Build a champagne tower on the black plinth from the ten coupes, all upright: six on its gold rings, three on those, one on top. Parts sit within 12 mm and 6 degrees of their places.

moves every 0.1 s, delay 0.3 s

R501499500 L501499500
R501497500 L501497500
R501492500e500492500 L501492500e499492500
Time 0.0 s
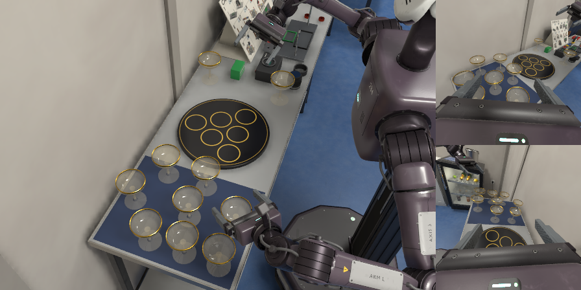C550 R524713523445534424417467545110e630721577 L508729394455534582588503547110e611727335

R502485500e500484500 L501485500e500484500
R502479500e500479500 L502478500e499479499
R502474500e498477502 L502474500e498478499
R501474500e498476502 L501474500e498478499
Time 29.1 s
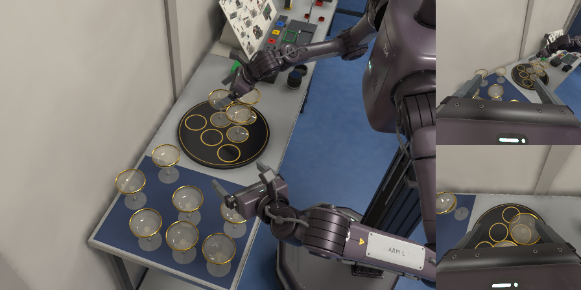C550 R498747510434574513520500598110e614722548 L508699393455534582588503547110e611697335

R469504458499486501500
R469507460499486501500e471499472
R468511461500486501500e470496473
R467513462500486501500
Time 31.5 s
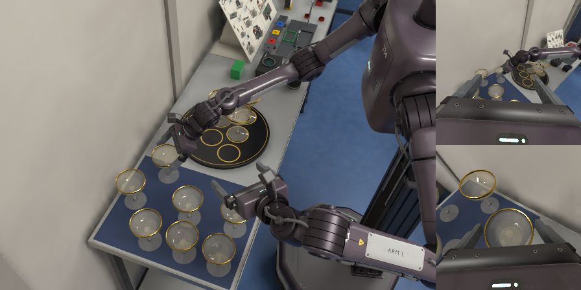C550 R452770460434572480472500596110e569712511 L508699393455534582588503547110e611697335

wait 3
R501495501
R502490502
R504480505
R509474509500499500500
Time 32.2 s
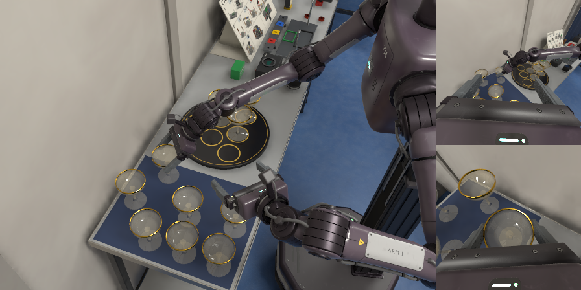C550 R452771460434572480472500596091e568712510 L508699393455534582588503547110e611697335

R516473517500497500500
R524476525499495500500e520514524
R530482532499493500500e526515526
R532488535500492501500e527513527
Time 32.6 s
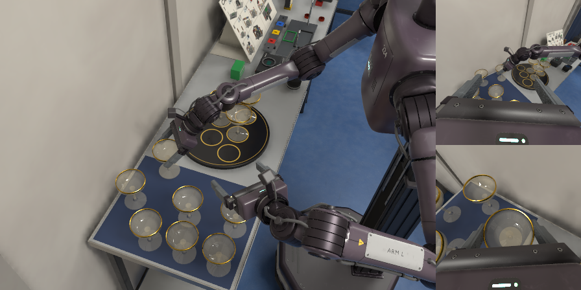C550 R454764462434572480471500596091e570713514 L507699393455534582588503547110e611697335

R534493536500491500500
R535497537500491500500
R533501536500491500500
R532504534499492500500e525503522
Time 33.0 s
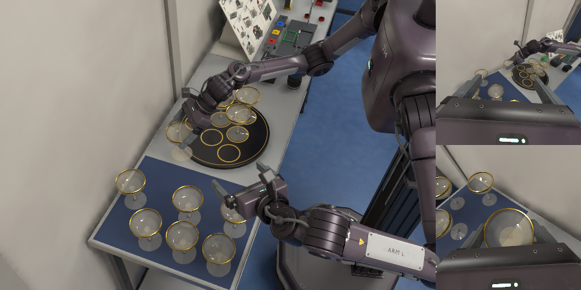C550 R465756474436572474462500593091e581720526 L508699393455534582588503547110e611697335

R528505530499495500500e523502517
R523506524500497500500
R515505516
R509503510
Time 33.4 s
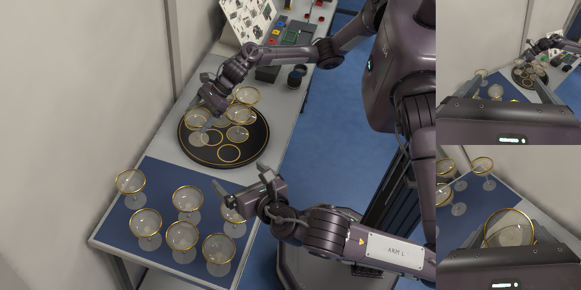C550 R479756490440572466451500587091e594722538 L508699393455534582588503547110e611697335

R504501504
hold
R501500501
hold
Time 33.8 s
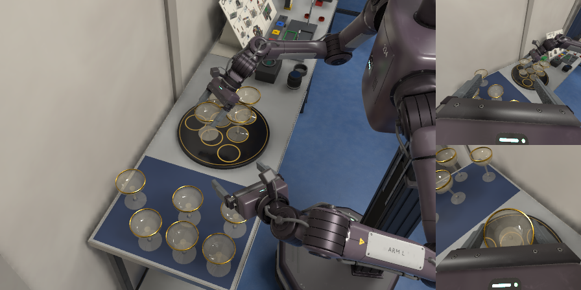C550 R486759497441572464448500586091e600722543 L508699393455534582588503547110e611697335

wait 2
R504502503
R506506505
R507511506
R506514505
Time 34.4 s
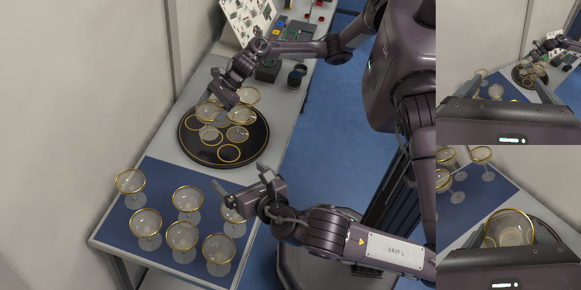C550 R486759497441572464448500586091e601722543 L508699393455534582588503547110e611697335

R504513503
R502511502
R502507501
R502503501500500500512
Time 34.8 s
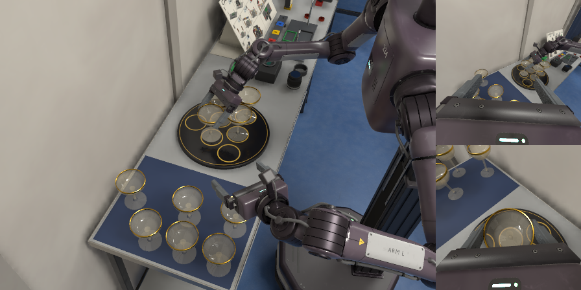C550 R489764499441572464448500586091e604722544 L508699393455534582588503547110e611697335

hold
hold
hold
hold
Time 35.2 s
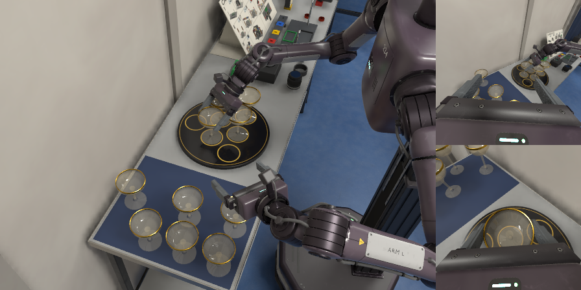C550 R489767499441572464448500586091e604723544 L508699393455534582588503547110e611697335

hold
R501499500
hold
hold
hold
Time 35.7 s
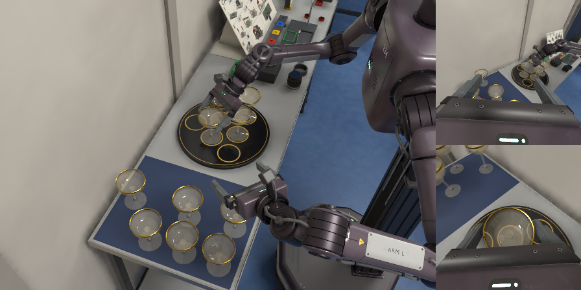C550 R489767499441572464448500586103e604723544 L508699393455534582588503547110e611697335

R502495502e500501497 L502504503
R504490503 L503511505499499500500
R508482504 L504521508498497498500
R511474508500500500507 L506530511497495496500
R512470513 L506536512495491494500
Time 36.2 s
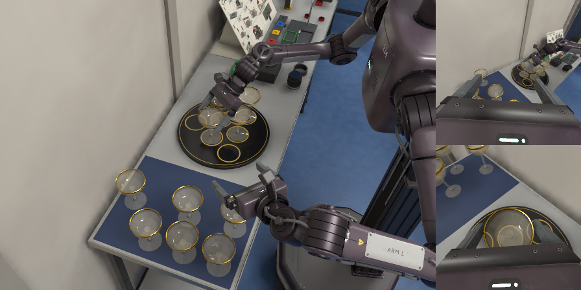C550 R489766500441572464448500586103e605723543 L508701394454535582588503547110e612697336

R512470518500501500500 L506537512493487492500
R511475529500504500500e506495511 L505536510492486491500
R509481539499506500500e509495512 L505534509491486490500
R506488547499509500500e512493513 L505533508491486490500
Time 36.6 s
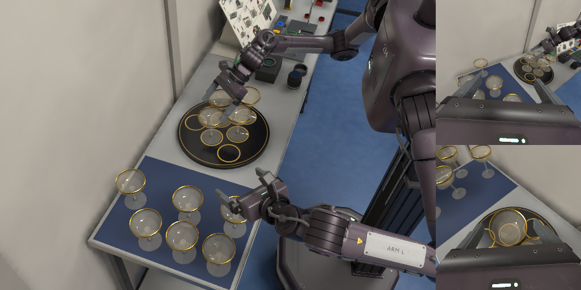C550 R493755504441572464449500586105e607721547 L509715398449543575583500556110e616701339

R504494552500512500500e514493512 L504532508492486490500
R503498553500514500500e514494510 L504532508492486490500
R502500553500515500500e513495508 L504533507491485491500
R501503554500516500500e511496507 L504535508491486491500
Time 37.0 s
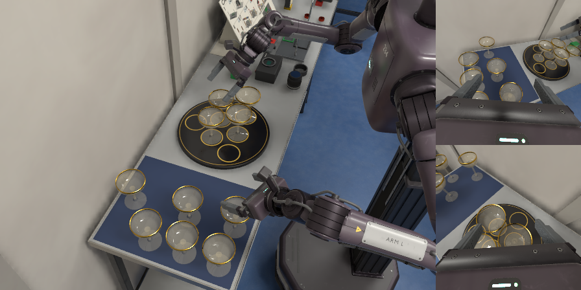C550 R497748521437572471459500591110e611719553 L511730402443559556568497573110e621703341

R501505554500516500500e509497505 L504537509492487491500
R501506553501515500500e506497504 L503537509494489493500
R501507552501514500500e504496504 L503534509496492495500
R501507551500512500500e501496505 L503525507
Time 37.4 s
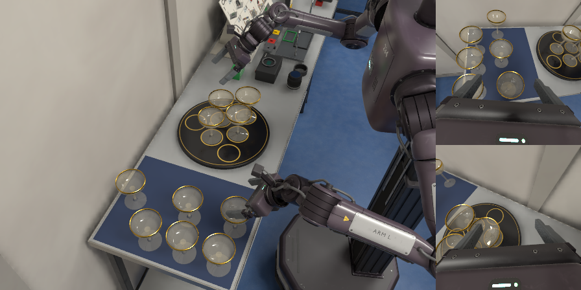C550 R497748542432572484478501597110e618716557 L512743405442572538553498585110e618706343

R501505549500509500500e498495506 L502515504499499499500
R501503542501506500500e496494507 L501506501
R502501533501504500500e496494506
R502499522
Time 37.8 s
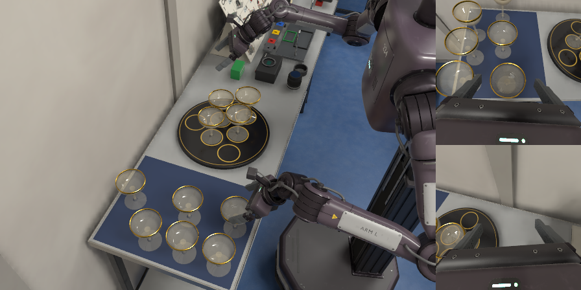C550 R497752568431572499500501600110e620715559 L513759409444579526542500591110e616711347

R502498512
R502498505 L501500499
hold
hold
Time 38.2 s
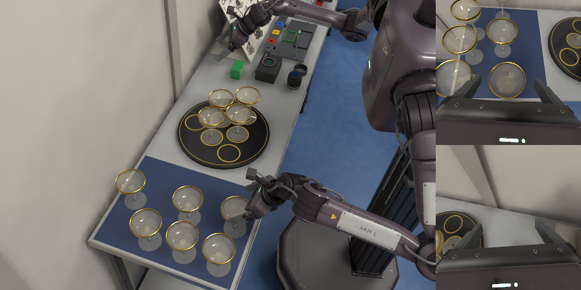C550 R497752581431572503505500600110e619712561 L513759410444579526542500591110e616711348

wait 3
R501499498 L501498499
R501499497
hold
hold
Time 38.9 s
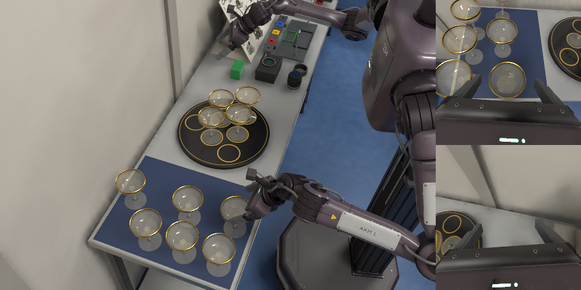C550 R497752582431572503505500600110e619712562 L513760410444579526542500591110e616711348

hold
L499506500
L497513501
L494518502
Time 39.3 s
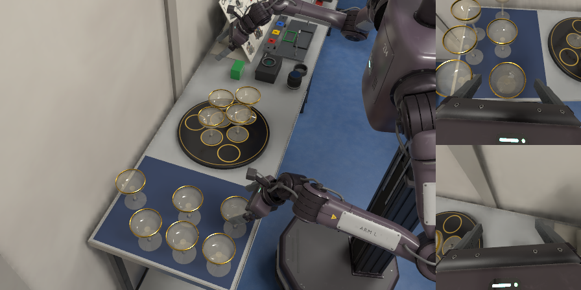C550 R497752582431572503505500600110e619712562 L513759410444579526542500591110e616711348

L493520503
L494518503
L495514502500500500472
L498509501e498506506
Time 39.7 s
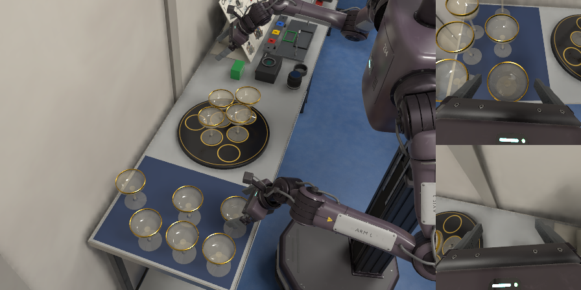C550 R497752582431572503505500600110e619712562 L511765410445579526542500591110e615713349

L500504500
hold
hold
hold
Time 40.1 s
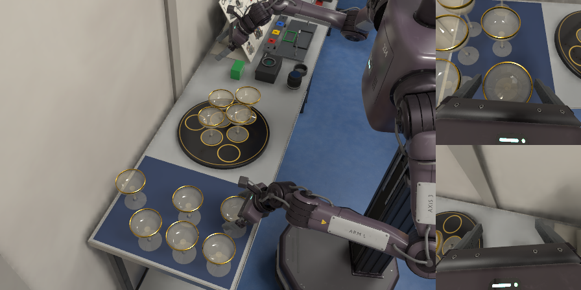C550 R497752582431572503505500600110e619712562 L508771412445579526542500591110e614715351

hold
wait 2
L501494499500500500490
L501488500
L500477506500501501500
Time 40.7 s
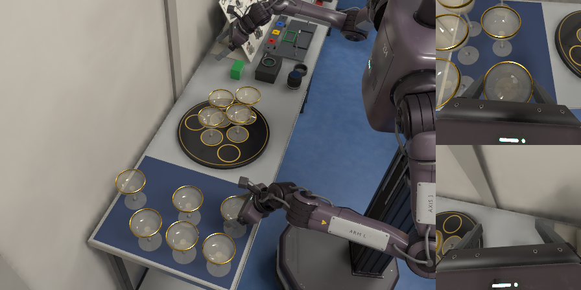C550 R497752582431572503505500600110e619712562 L508771411445579526542500591089e614715352

L500470514500503501500
L500469528500508500500e479509510
L500473540500513500500e470513517
L500480544500517500500e466512518
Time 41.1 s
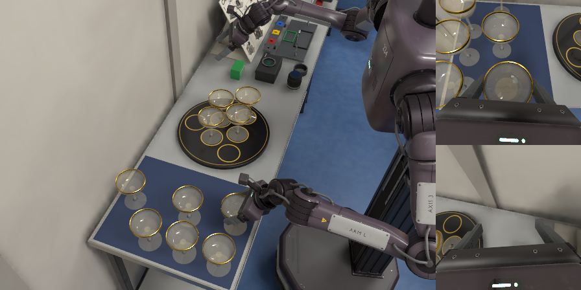C550 R497752582431572503505500600110e619712562 L509768412445579526542500591089e613715351

L500487542500519500500e466509518
L501492540501519500500e467506519
L501495540501519500500e468505519
L502498540500519500500e469504521
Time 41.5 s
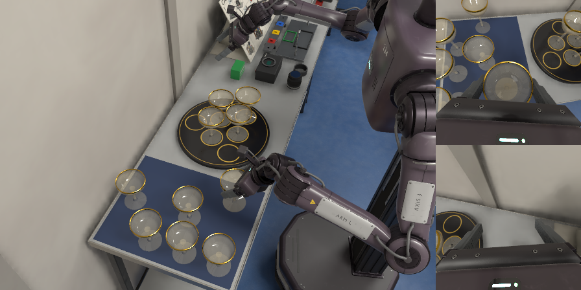C550 R497752582431572503505500600110e619712562 L508755428450579535558501581089e602719357

L502499540500519500500e469503523
L501501539501519500500e470501524
L501502539501519500500e471499525
L501504543500518500500e471498529
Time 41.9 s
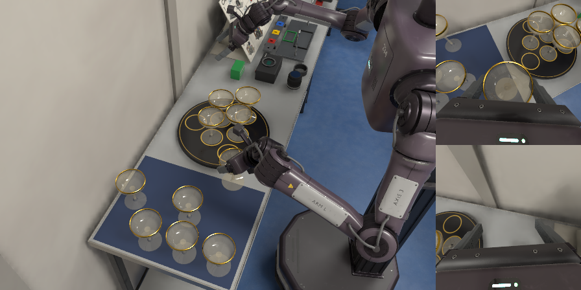C550 R497752582431572503505500600110e619712562 L508753446462579548579500561089e588721365

L501506546500516500500e472497533
R501499499 L500507542500512500500e478498531
L500507535500507500500
L501506524500503500500
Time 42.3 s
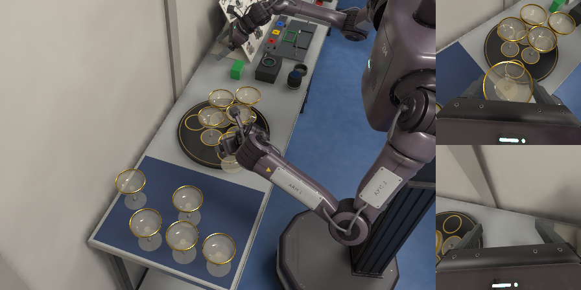C550 R497752582431572503505500600110e619712562 L508755465478579557593500536089e576721376

L501504513
L500501504
hold
hold
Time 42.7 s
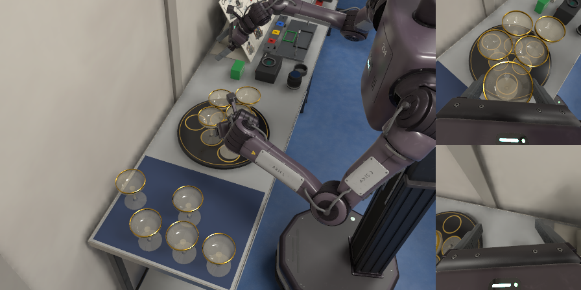C550 R497752582431572503505500600110e619712562 L508758481486580559597500524089e569721387

hold
L500503501
L500507504
L500511504
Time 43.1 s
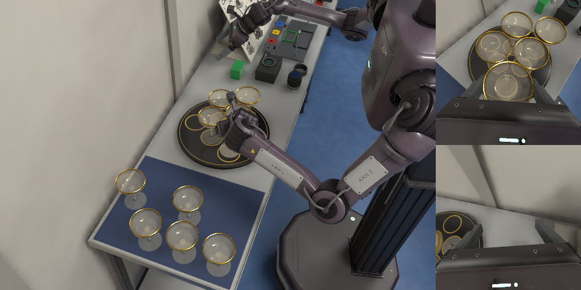C550 R497752582431572503505500600110e619712562 L507759482485579559597500524089e568721388

L500514503501500501500
L501514501
L501510500
L501505499
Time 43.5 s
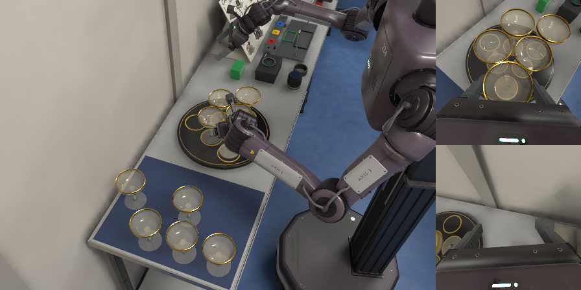C550 R497752582431572503505500600110e619712562 L507762484485579559597500524089e568721389

L501503499500500500514
hold
hold
hold
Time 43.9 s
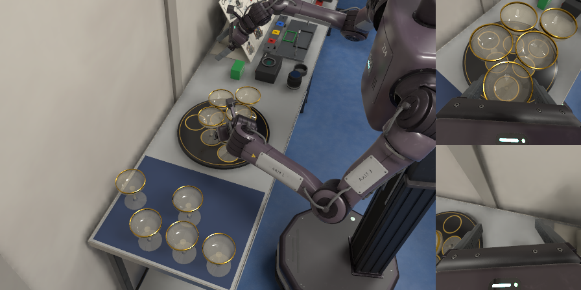C550 R497752582431572503505500600110e619712562 L507767485485579560597500524089e570722389

hold
hold
hold
hold
hold
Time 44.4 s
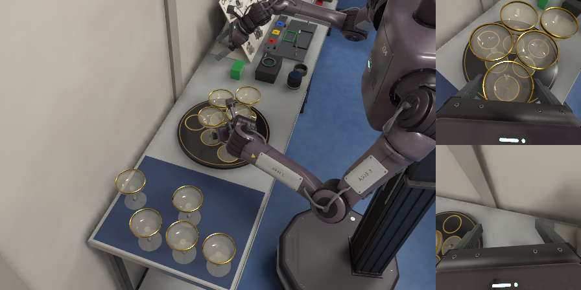C550 R497752582431572503505500600110e619712562 L507768485485579559597500524103e569722389

L501495497
L502490495
L502482491e499499499
L503475487500500500507e498498498
L501473481500499500500
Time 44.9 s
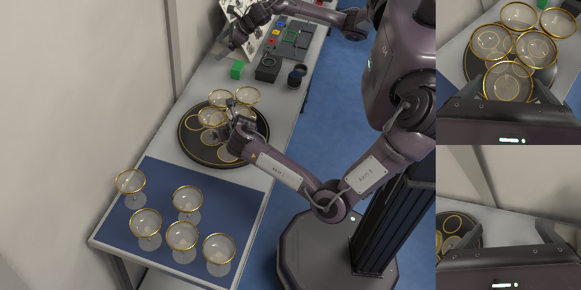C550 R497752582431572503505500600110e619712562 L507766484485579559597500524103e570721388

L496476473500497500500
L490481463501494500500
L485486457501491500500
L482491453501488500500e504491468
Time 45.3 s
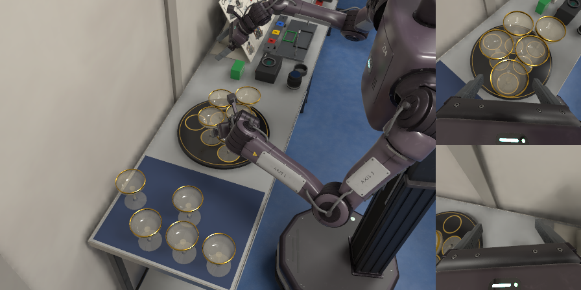C550 R497752582431572503505500600110e619712562 L507756478484579559597501525103e569721386

L479495452501486501500
L478499452502485501500
L478502453502485501500
L476504453501485501500e513498484
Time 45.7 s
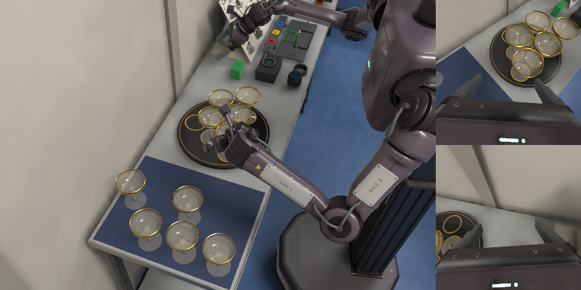C550 R497752582431572503505500600110e619712562 L500751459475578557592501540110e571718374

L475507453501485501500
L476509455501487500500
L476510458501489500500
L479510465501493501500
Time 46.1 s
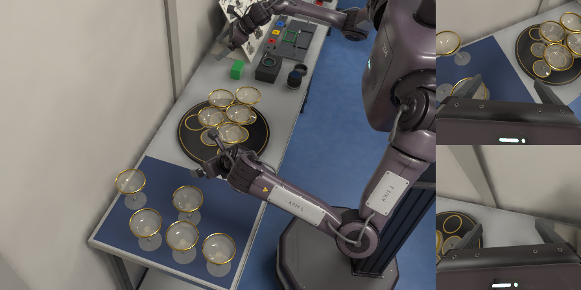C550 R497752582431572503505500600110e619712562 L489752438461577551580500560110e577716364

L484510473500496501500
L489508482e497500502
L493506490
hold
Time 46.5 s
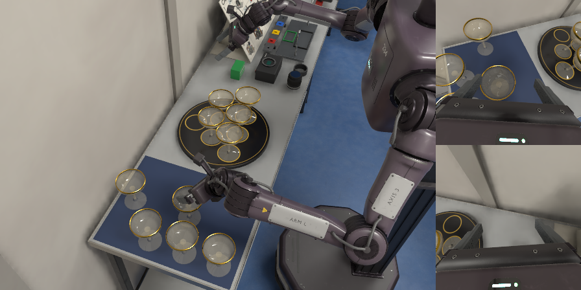C550 R497752582431572503505500600110e619712562 L479757422454576547571500570110e579714359

hold
hold
hold
L499505501
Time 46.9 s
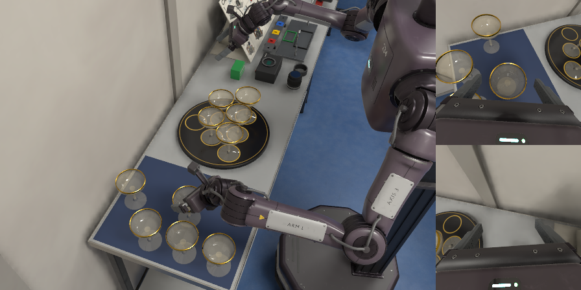C550 R497752582431572503505500600110e619712562 L476759418454576546570500571110e579714359

L497512504
L495518505
L494520506
L496518506
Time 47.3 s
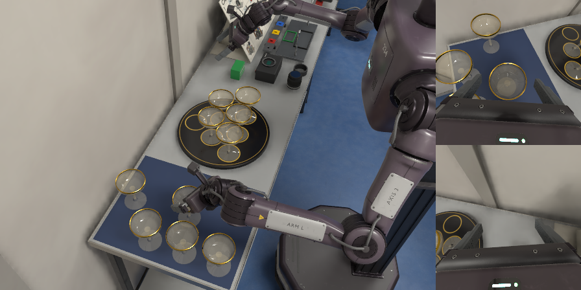C550 R497752582431572503505500600110e619712562 L476760418454576546570500571110e578714359

L497513504500500500472
L498508501
L500504500
L501501500
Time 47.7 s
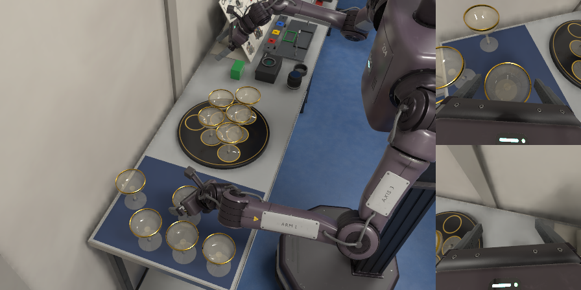C550 R497752582431572503505500600110e619712562 L473769421454576546571500571110e577716363

hold
hold
hold
hold
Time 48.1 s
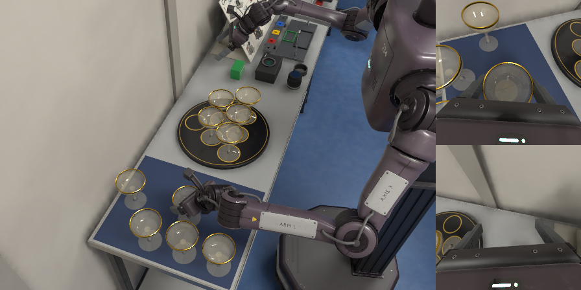C550 R497752582431572503505500600110e619712562 L473771422454576546570500571091e576716364

L501489499
L501478499
L500472499e496498499
L502474499
L501483500
L500493499
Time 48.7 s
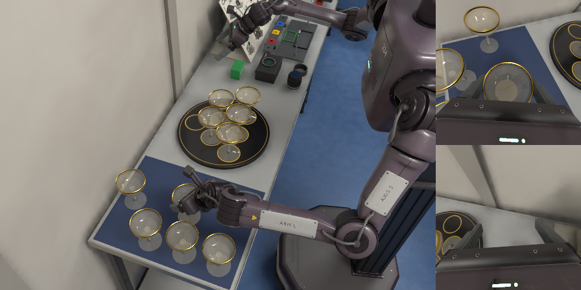C550 R497752582431572503505500600110e619712562 L473767422454576546570500571091e576715363

hold
hold
R501500499
R501502499e497504499 Le498503501
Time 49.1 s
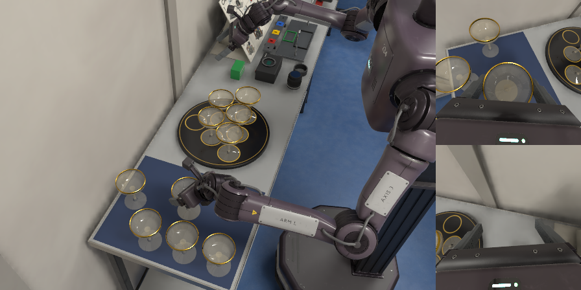C550 R497752582431572503505500600110e619712562 L473760422454576546570500571091e575714362

R502507499e497508499 L501498500e497506500
R501510499e498512500 Le496509500
R501513500e497515500 Le495512500
R501516500e497517500 Le494514499
R501517499e498519500 L501498499e494515499
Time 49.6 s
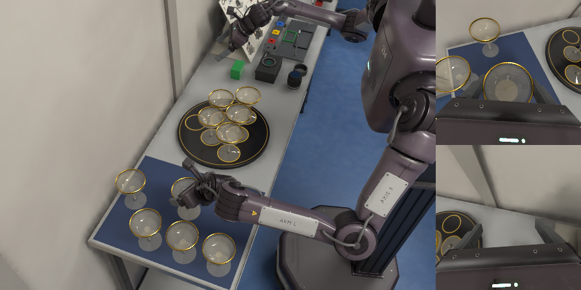C550 R497754582431572503505500600110e619714562 L473760422454576546570500571091e575716362

R501517499e498519500 Le493515500
R501517499e498519500 Le493515500
R501517499e498518500 Le493514500
R501515499e498517500 Le493512500
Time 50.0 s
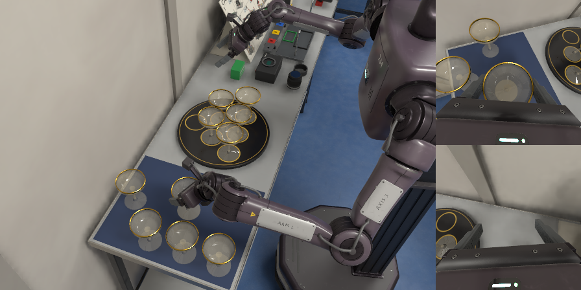C550 R497761582431572503505500600110e619721562 L473760422454576546570500571091e573722361

R501512500e498514500 L501499499e494510500
R501509500e498510500 L502500499e496508501
R502505499e498506500 Le497505501
hold
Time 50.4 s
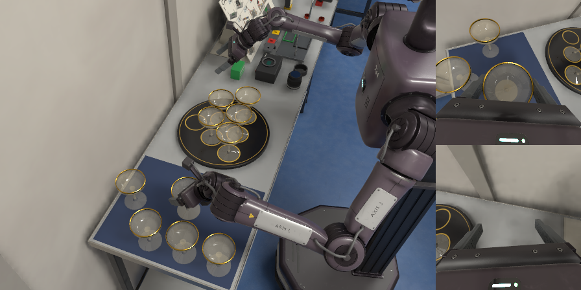C550 R497769582431572503505500600110e619729562 L473760422454576546570500571091e570728361

hold
R501499500
hold
hold
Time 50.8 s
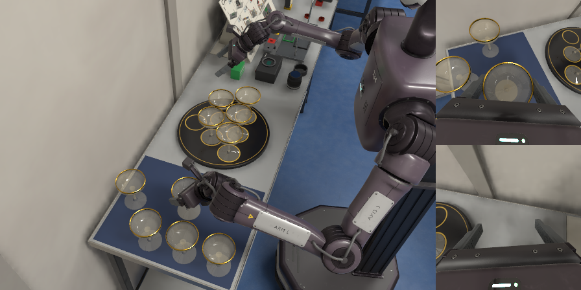C550 R497772582431572503505500600110e619732562 L473760422454576546570500571091e569730361

L501494499
L500488500
L498480506
L496474515e481486502
L492473528500499500500e475485510
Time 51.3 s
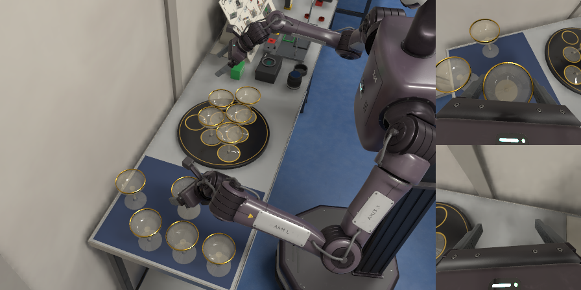C550 R497772582431572503505500600110e619732562 L473758422454576546570500571091e569730361

L488477539500498500500
L488483548500497500500
L489487551500496501500
R501499499 L491491551501495501500
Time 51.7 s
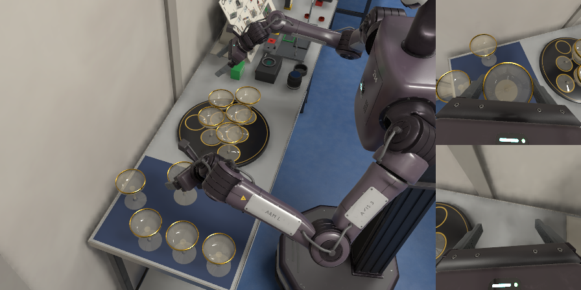C550 R497772582431572503505500600110e619732562 L470748431453576545570500572091e562725363

L493494551501494500500e483498538
L495497551500494500500e486498540
L496499552500494500500
L498502551500494501500
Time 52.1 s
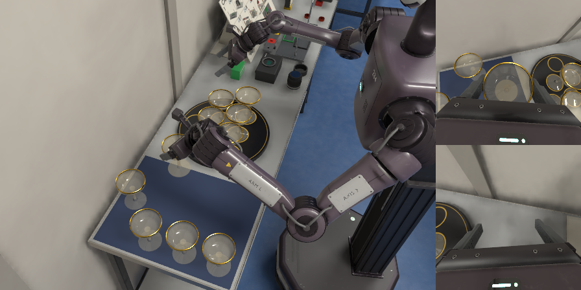C550 R497772582431572503505500600110e619732562 L464744454450576542565500576091e551723377

L500504551501494501500
L502506551501495500500
L504508550500495500500
L507511550500495501500
